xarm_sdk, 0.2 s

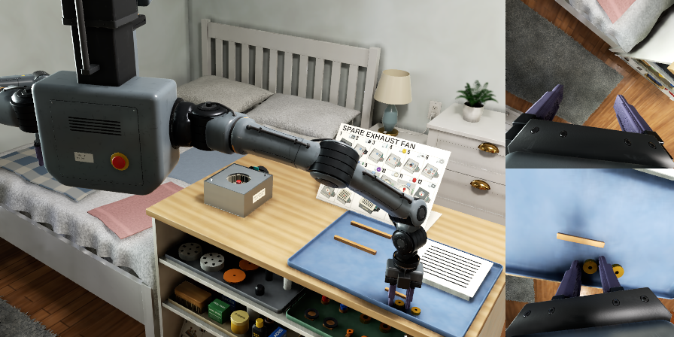R 60 -780 19, 0 -1 -100, -5 -100 1, 34. L 331 401 181, 1 0 -100, 0 -100 0, 94. Base. Camera -1196 -618 1004, 88 18 -44, 21 -98 2
right.set_servo_cartesian([60.4, -779.9, 19.3, 179.5, -0.1, -2.6])
right.set_gripper_position(312)
left.set_servo_cartesian([330.9, 400.8, 181.4, -180.0, -0.4, -0.2])
left.set_gripper_position(850)
base.move(0.0, 0.0, 0.0)

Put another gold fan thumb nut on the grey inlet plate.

right.set_servo_cartesian([60.4, -779.7, 20.2, 179.5, -0.2, -2.6])
right.set_gripper_position(4)
left.set_servo_cartesian([331.3, 400.8, 181.3, -180.0, -0.4, -0.2])
base.move(0.1, -0.2, 0.0)
